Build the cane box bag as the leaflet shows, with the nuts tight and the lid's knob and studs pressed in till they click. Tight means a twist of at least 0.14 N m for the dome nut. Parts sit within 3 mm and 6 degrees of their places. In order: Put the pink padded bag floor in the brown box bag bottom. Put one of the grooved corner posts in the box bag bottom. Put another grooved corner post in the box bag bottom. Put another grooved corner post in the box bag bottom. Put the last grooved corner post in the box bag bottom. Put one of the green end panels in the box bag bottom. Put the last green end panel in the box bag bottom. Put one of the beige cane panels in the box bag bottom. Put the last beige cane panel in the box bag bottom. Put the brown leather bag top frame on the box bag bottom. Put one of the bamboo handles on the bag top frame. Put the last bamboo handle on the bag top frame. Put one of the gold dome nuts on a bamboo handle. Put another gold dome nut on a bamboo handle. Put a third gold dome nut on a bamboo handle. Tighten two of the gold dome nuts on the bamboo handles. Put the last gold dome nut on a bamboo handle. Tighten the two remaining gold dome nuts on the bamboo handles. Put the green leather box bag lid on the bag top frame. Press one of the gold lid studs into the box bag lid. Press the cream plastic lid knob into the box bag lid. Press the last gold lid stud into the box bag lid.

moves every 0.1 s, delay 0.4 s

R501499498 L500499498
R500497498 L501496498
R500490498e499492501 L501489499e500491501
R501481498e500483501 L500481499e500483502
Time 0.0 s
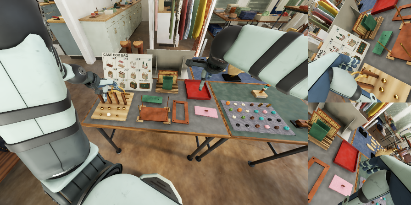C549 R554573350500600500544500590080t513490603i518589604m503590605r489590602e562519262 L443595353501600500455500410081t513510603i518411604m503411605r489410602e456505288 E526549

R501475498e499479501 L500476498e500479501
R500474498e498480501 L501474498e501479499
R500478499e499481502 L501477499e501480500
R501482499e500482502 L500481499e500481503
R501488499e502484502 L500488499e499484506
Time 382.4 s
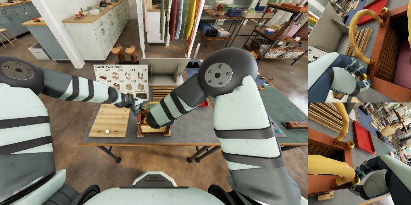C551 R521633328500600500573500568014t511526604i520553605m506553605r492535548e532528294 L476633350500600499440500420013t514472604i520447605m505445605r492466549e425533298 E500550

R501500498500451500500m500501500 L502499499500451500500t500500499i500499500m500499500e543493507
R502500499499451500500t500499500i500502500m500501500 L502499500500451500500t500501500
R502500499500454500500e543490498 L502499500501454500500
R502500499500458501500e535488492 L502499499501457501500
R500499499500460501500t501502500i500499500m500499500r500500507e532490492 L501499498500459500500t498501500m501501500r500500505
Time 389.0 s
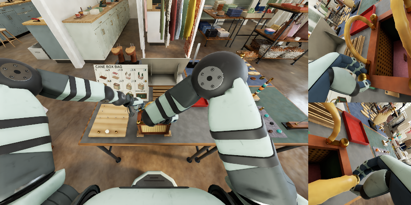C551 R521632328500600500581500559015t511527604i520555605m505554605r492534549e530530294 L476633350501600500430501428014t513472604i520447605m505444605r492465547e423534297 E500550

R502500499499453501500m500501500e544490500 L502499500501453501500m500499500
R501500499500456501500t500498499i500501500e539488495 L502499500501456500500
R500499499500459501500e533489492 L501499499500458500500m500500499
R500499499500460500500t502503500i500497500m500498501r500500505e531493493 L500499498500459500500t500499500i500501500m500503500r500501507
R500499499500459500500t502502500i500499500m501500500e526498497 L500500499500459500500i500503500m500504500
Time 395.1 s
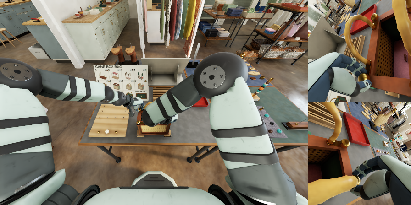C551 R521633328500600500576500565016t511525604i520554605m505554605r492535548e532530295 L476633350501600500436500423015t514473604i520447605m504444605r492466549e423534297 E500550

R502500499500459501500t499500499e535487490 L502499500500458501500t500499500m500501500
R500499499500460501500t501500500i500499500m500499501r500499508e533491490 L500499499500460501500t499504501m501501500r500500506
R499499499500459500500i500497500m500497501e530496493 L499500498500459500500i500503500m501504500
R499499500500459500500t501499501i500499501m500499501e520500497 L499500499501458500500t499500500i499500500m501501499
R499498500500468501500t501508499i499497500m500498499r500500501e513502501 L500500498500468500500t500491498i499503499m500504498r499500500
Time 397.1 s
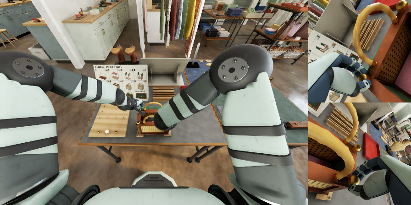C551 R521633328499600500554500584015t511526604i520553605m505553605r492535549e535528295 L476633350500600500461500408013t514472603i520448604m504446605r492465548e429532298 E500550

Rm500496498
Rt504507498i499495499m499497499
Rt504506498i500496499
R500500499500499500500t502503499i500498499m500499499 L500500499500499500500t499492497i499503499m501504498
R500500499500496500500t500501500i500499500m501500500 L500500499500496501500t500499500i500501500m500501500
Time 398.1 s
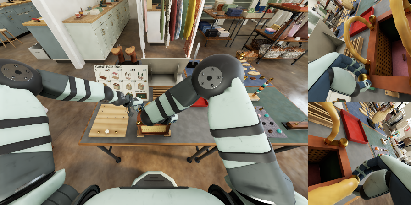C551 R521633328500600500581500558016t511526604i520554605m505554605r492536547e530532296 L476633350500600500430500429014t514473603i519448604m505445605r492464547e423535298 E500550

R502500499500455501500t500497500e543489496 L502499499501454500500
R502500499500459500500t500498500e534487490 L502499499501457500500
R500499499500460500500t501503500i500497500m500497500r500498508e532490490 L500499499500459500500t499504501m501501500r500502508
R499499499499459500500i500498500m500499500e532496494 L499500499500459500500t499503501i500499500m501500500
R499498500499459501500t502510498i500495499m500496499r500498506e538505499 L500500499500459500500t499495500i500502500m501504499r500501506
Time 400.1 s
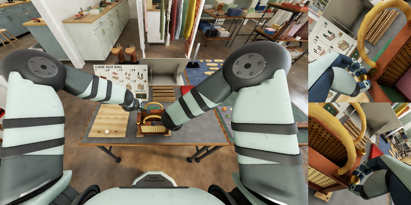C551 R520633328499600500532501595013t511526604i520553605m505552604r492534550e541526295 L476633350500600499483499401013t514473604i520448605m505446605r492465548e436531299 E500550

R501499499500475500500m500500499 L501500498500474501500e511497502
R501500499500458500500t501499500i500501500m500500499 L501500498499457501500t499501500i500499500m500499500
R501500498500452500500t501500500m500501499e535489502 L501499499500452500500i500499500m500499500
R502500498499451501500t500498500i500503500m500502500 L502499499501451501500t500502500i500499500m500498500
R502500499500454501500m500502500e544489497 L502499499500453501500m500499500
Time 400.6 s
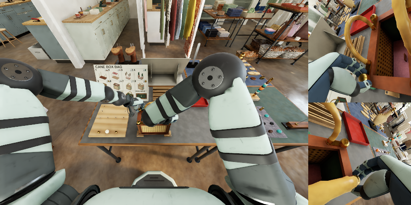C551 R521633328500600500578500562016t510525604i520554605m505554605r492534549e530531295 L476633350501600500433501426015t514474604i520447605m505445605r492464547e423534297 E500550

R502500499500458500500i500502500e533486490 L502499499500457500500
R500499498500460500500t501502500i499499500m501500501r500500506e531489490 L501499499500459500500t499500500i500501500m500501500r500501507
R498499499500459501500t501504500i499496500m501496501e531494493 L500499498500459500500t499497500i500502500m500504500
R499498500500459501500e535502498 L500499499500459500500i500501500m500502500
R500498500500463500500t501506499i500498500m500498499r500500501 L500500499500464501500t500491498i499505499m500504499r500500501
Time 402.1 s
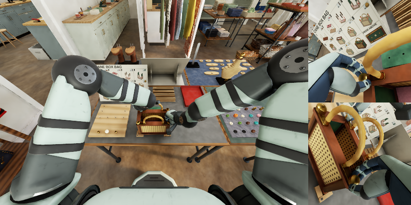C551 R520633328499600499468500595014t511527604i520553605m505553604r492534552e560523292 L476633350500600499548500412013t514472604i520448605m505445605r492466551e455534301 E500550

R498498501501551499500t504514496m500496499r500501498e463514502 L499500499500550499500t499491497
R499499500500552499500t504512497i499494498m500497499 L499500499500551499500t499489497i499505499m500506498r500499499
R499499500500536500500t504511497i499495498 L500500499500536500500t500485495i499507498m500508497
R500499499501515500500t504510497m500497499r500501499 L500500499500515500500t500484495
Rt504508498i499495499m500497499 L501500499t500485495r499499499
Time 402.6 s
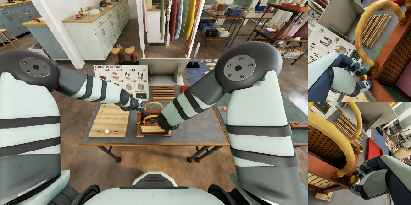C551 R521633328499600500544501590013t511526604i520553605m505552604r492534549e537526294 L476633350500600500472499404014t513473604i520448605m505446605r492466548e432532299 E500550

R500499499t504509498i499494499 Lt499490497i499504499m500506498
Rt504507499i499495499m500498500 Lt499491497
Rt503506499 Lt499493498i499503499m500505499
R500499500500498500500t501502499i500498499m500499499 L501500499500498500500t500497499i500502499m500502499
R500499500500494500500t500500499i500501500m500500499 L500500499500494500500t500499500i501500500m500499500
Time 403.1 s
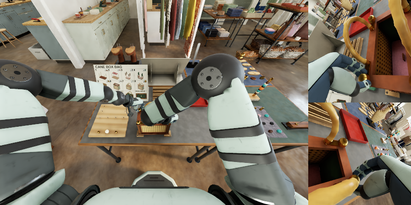C551 R520633328500600500583500556014t511527604i520554605m505553605r492535547e529531296 L476633350501600500428501430013t513473604i520448605m505446605r492464547e421535298 E500550

R500499500500479500500 L500500499500478501500t501500500i500499500
R501499499500461500500t501500500i500501500m500501500 L501500499499460501500t500500499m500499500
R502500498500452500500t501500500i500502500 L502499499500453501500t500500499i499498500m500499500
R502500498499451501500t500498500i500503500m500502500 L502499499501451501500t500501500i500498500m500498500e547496507
R502500499499453501500i500502500e546490500 L501499499501453500500t500502500i500498500
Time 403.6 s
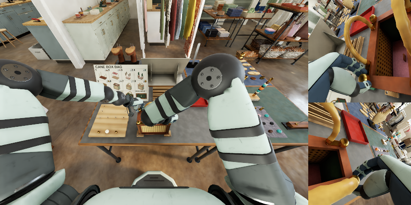C551 R520633328500600500580500560016t511525604i520554605m505554605r492536547e530531296 L476633350501600500431501428015t513474604i520448605m506445605r491464546e422535298 E500550

R502500499500456500500t499498500e539488494 L501499500500456500500
R501500499500459500500e533489491 L501499499500459500500i500498500m500501500r501501502
R500499499500460501500t501504500i500496500m500496500r500498509e532494493 L500499498500459500500t499498501i500503500m500504500r501502509
R499499499500460501500t501503500i500498500m500499500r500498508e526498496 L499499499500459500500t499497501m500505500
R499499500500460501500t501501500i500499500r500499507e518502500 L500500499500460500500t500498500i499501500m500501500
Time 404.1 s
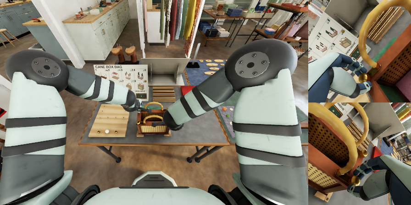C551 R520633328500600499509501600022t512523604i520557605m505557605r492536547e546524294 L476633350500600500507500400020t513476604i520445605m506443605r491464546e442532300 E500550

R500499500500474501500i500497500m500498500 L501500498500475500500t501493498i499503499m499503498r500500501
R500499499500494501500t501506499i500496499m500497499 L500500498500495500500t502486495i498506498m499507497r500500497
R498499498500516500500t502514496i499493498m500493498r500500498e489498500 L499499498500516500500t502484494i499508497m499509496r500500497
R498499497499531499500t502520493i499490496m500491496e482497500 L498499498500532500500t501485494i499510497m500511496
R498499498500538500500m500493497e479501503 L498499498500539500500t500489496i499508498m500509497r500500498
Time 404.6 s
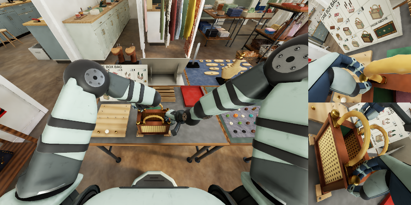C551 R520633328500600500438500579019t512524605i520555605m505556605r492534555e559521291 L476633350501600500575499434017t512475605i520446605m506444606r492466555e461539302 E500550

R498499499501540500500i499490497r500500498e474506506 L498499498500540500500t499491497i499506499m500507498r500500498
R498498500500540500500t504517494r500500498e470510508 L499499499500540499500t499488496i499507498m500508497r500500498
R498498501500541500500t505516495i498491498r500500498e471515512 L499499499500540499500t499485495i499508498m500509497r500500498
R498498501501545499500t505514495i498492497m499495498r500500498e465516510 L499499499500544500500r500500498
R498498501501548499500t505513496i498494498m499496499r500500498 L499500499500547500500t500486495i499506498m500508497r500500498
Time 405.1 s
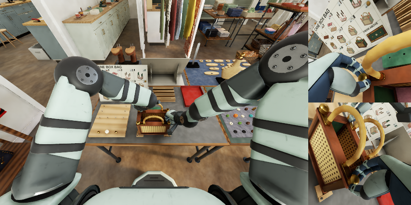C551 R521633327500600500465500594013t511527604i520553605m505552604r492534553e555521291 L476634350500600499550499413013t514472603i520447605m505445605r492466552e455535301 E500550

R498498500501551499500t505510497i499495498m500497499r500500498 L498500499500549499500t500485495i499506498r500499498
R498499500501552500500t505508498i499496499m500498499 L499500499500550499500t500488496i499505498m500507498
R498499499501534500500t502503499i500498499m500499499 L499500500500534500500t500495498i500502499m500503499r500500501
R499499500500509500500t500499500i500499500m500499500r500500501 L500500500500509500500t500501500i500501500m500501500
R500499500500482501500i500499500m500499500 L501500499499481500500i499500500m500499500
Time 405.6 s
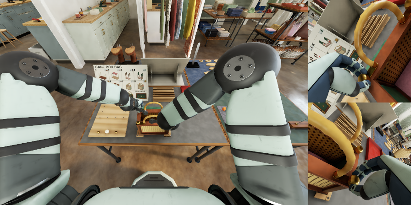C551 R521633328500600500544501590013t510526604i520553605m505552604r492534550e537527295 L476633350500600499471499404013t513472604i520448605m505445605r492466549e431532299 E500550

R501500499500461500500t500499500i500500499m500500499 L501500498499461501500t499501500i500499500
R501500498500452500500i500501500m500500499e531488500 L501499498500452501500m500499500
R501499499499452500500t500499500i500503500m500502499 L501499499501451501500t500501500i500498500m500498500
R502500499499453500500t500499500e544489499 L502499500501453500500i499499500
R502500499500456501500t500498500e538487493 L502499500501456500500
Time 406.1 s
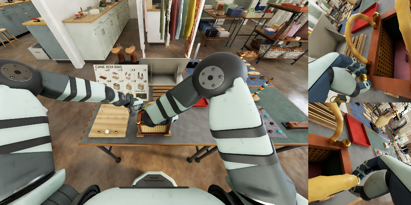C551 R520633328500600500573500568016t510524604i520554605m505554605r492534550e531530295 L476633350501600499440500420016t513474604i520448605m505445605r492466549e424534298 E500550

R500499499500459501500e534489491 L501499499500459500500m500501500
R499499499500460500500t502504500i500497500m500499501r500500505e531494493 L500499498500459500500t500501500i500503500m500504499r500501506
R500499499500460501500i500496500m500498501e525498497 L500499498500459500500t500499500i500501500m500502499
R500499500500460501500m500497501e518502500 L500500499500460500500t501492498i500504499m500504498r500500504
R500498501500474501500t501503499i499500500m500501500 L500500499500475500500t501485496i499507498m500506498r500499499
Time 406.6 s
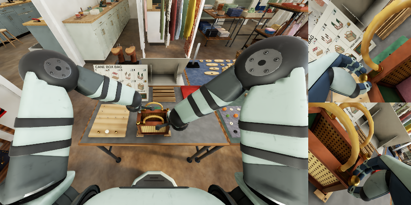C551 R520633328500600499493501600021t510522604i520556605m505555604r492534550e549523293 L476633350500600500523500403020t513476604i519445605m505442605r492466549e447532300 E500550

R499499500500495501500t501511497i499496499m500498499r500500499 L500500498500496500500t502482494i499509497m500508497r500500497
R498499498500516500500t502516495i499493498m500495498r500500497e488498500 L499499498500516500500t501485495m500509497
R498499497500531499500t501510497i500495498m500497498e482497500 L498499498500532500500t501485495i499509497m500510496r500500498
R498499498500538499500t502510497i499495498m500498499e479501503 L498499498500539500500r500500498
R498499499500540500500t503511497i499494498m500498499r500500498e473506506 L499499499500539500500r500500498
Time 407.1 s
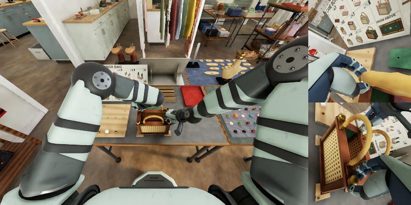C551 R520633328500600500433500574017t512524604i520554605m505554605r492534555e560521290 L476633350501600500579499439015t513473603i520446605m505444605r492466554e463539302 E500550

R498499500501541500500t504513496i498493498m500496499r500500498e470510509 L499499499500540500500m499509497r500500498
R498499501501542500500t505515494i499491497m500495498r500500498e471516512 L499499499500541499500
R498498501501545500500t505516494r500500498e465515509 L499500499500543499500
R498498501501548499500t505518494i499490497m500494498r500500498 L499500499500546500500i499507498r500499498
R498498501501551499500r500500498 L499500499499550500500
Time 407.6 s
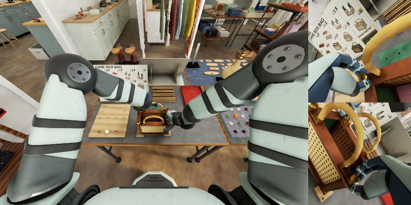C551 R521633327500600499480501598014t510527604i520554605m505553604r492534552e551521292 L476634350500600500536500407013t514472604i520448605m506445604r492466550e452533301 E500550

R498498500501552500500r500501498 L499500499499552500500
R498499500501536500500t506516495i498491497m500495498 L500500499500536499500
R499499500500515500500t507514496i498492498 L501500499501514499500r499499500
Rt507511497i498493498m500495498r500501499 L501500499500503500500
Rt507510497i498494498m500496498
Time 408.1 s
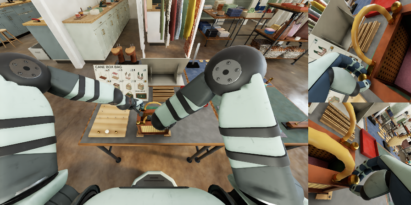C551 R521633328500600500561500580012t509527603i521553605m505552604r492534549e533528295 L476633350500600499454499411013t514472604i520448605m505445604r492465548e427533298 E500550

Rt506509497m500497499 L501500499
Rt504508498i499495499m500498500 Lt499488495i499506498m500507497
R499499500501498500500t501503500i500498500m500499500 L501500499500498500500t499495498i499502499m500503499
R499499500501494500500t499500500i501500500m500500499 L501500499500494500500t500501500i500499500m500499500
R499499501500479500500m500500499 L501499499500478501500e509497501
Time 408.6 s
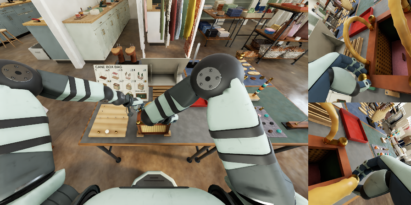C551 R520633328500600500583500556013t511527604i520554605m505552604r492536547e529531296 L476633350501600500428500430013t514472604i520448605m505445604r491464547e421535298 E500550

R500499500500461500500t500500499i500501500m500500499 L501499499500460501500i500499500m500499500
R502499499500452501500t501500500m500501500e532488501 L501499499500453500500t501500500i500499500m500499500
R502500498500451501500t501499500i500503500m500501500 L502499499500452500500t501501500i500498500m500498500
R502500499500454500500t500499500m500501500e543490499 L502499499500453501500
R502500499500457500500e537488492 L501499500501456501500m500499500
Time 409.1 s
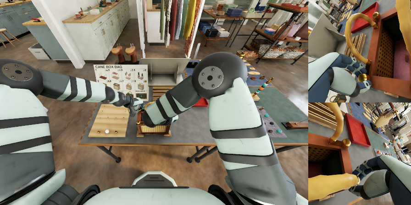C551 R521633328500600500573500568016t509525604i520554605m505554604r492536547e531530295 L476633350500600499440500420016t514474604i520447605m505444605r491464547e424534298 E500550

R500499499500459500500t500499499e534489491 L500499499501459500500t499502500i500499500r500501502
R499499499500460500500t502500500i499496500m500498501r500498509e531493493 L500499498500459500500t498499501i500502501m501502501r501502508
R499499499500460501500t502502500i499499500m500501501e525498497 L500499499500459500500i500503501m501504501
R500499500500460501500t502499501e518502500 L500500499500460500500t499498500i500499500
R500499500500474501500t501502500i500498500m500498500 L500500498500475500500t500497499i499501499m500501499r500500502
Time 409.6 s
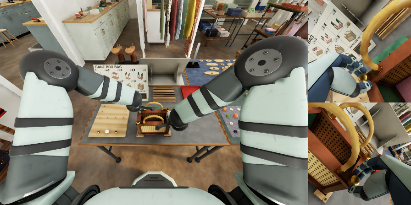C551 R520633328500600500494500600020t510523604i520557605m505556604r492536547e549523293 L476633350500600500523500403019t514475604i520445605m505442605r491464547e447532300 E500550

R500499500500494501500t501504499m500497499 L500500498500495500500t500499500i499502500m500504499
R499499498499516500500t501512497i500493499m500493498r500500498e489498500 L499499498500516500500t500497500i499503500
R498499498499531499500t502518494i499490497m500491497e481497500 L498499498500532500500t501491498i499506499m499508498r500500499
R498499498500538499500t502518494m500492497r500500497e478501503 L498500498500539500500t501485494i499508497m499510496r500500497
R498499499501540500500t504518494i498490496m500492497e474506506 L499500498500540500500t500487496m500508497
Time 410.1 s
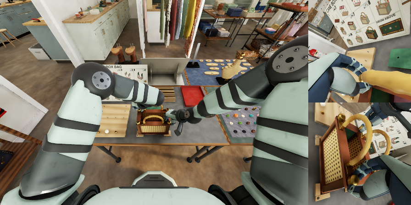C551 R520633328500600501433499574020t512523604i520556605m505556605r492534556e560521290 L476633350500600500579500439018t513474604i520444605m506443606r492466555e463539302 E500550

R498499500501540500500t504517494i498490497r500500498e471511509 L499499499500540500500t499491497i500505498m500505498
R498499500500541499500t505515495i498492497m499494498r500500498e471515512 L499499499500541499500t499492498r500500498
R498498500500545499500t505514496i499493498m499496498r500500498e465515509 L499499499500544499500r500500498
R498498501501549500500t505513496i499494498r500500498 L499500499499547500500t499491497i499504499r500500498
R498498501501551500500t505512497m500497499r500500498 L499500499499550500500r500500498
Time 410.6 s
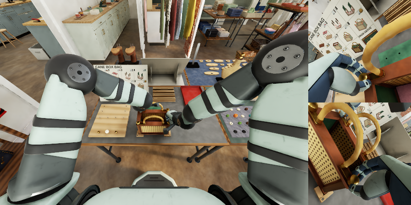C551 R521633328500600500480500598013t511526604i520553605m505551604r492534553e551521292 L476634350500600500536500407014t514472604i520446605m505445605r492466553e452533301 E500550

R498498500501552500500t505510497i499495498m500498499r500500498 L500500499500551499500t498492497r500500498
R499499499501536499500t506509498i499495499r500501498 L500500499501536499500
R499499500500515499500t507508498 Lt497491497i499504499m501507497r500499498
Rt508509497m500495498 L501499499500503500500
Rt504509497r500501499 Lt496487496i499506499m501508497
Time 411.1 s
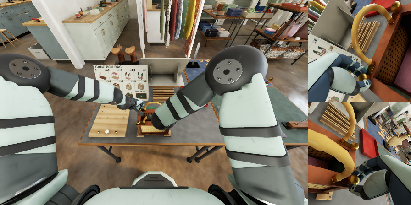C551 R521633328499600500561501579013t510526604i520552605m505552604r492534550e534528295 L476633350500600499454499411013t515472604i520447605m505445606r492466550e427533298 E500550

R500499499t502510497 Lt495487495m500508497r500499499
Rt502511497 Li500504499
Rt502512497i498494498m500494498r499501499 Lt495489496i500503499m500507498
Rt501507498i499496499m500497499r500501500 Lt497493498i500502499m500504498
R500499499500499501500t500501500i500499500m500499500r500500501 L500500499500499500500t500499500i499500500m500501500
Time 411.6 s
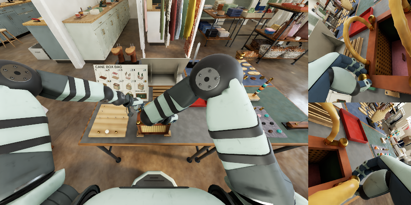C551 R520633328500600500583500556014t514526604i520552605m504553605r492535548e528531295 L476633350501600500428500430013t516472604i520448605m505445605r492465548e421535298 E500550

R500499499500494501500t500499500i501500500m500501500r501499501 L501500499500493500500t500501500m501500500
R501499499500483500500i500501500r500499500 L501499499500480501500t500501500i499499500m500499500
R501499499500474500500t501499500i500501500m500501500 L500499499500469501500t500501500i500499500
R501499499500471500500t501499500i500502500 L500499500500465500500i500499500m500499500
R501500499500474500500t500497500i500503500m500503500e516495502 L501500499500470500500t500503500i500497500m500496500
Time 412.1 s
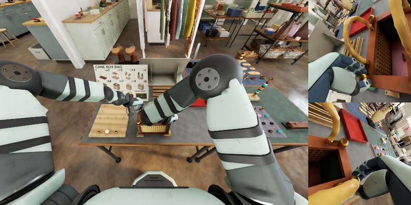C551 R520633328500600500582500557014t513526604i520553606m504553605r492536547e529531295 L476633350501600500429501430014t515472604i520448605m505444605r492465547e421536298 E500550

R501501499500486500500i500503500 L501501499500484500500t500504500i500497500m500497500
R500502499t499497500 L500502499t500503500i500497500m500499500
Rt500499500 L499501499t499502500i500498500r500501503
R499500499i500502500r500500502 Lt498502500r500502505
Rt499500500m501500500r500499505 Lr500501506
